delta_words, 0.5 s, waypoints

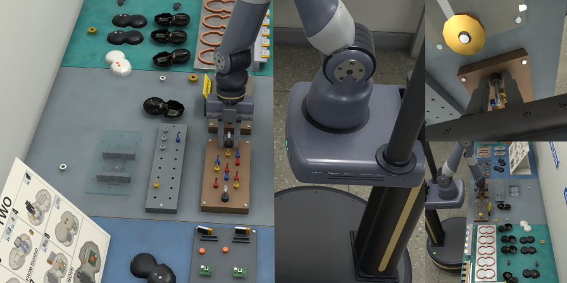R 44 1061 966, -2 96 -29, 100 0 -7, 25. Base. Camera 1902, 0 74 67, 100 0 0

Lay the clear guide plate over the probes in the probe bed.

R left 3 up 48 near 1 tipaway 0 B500500500
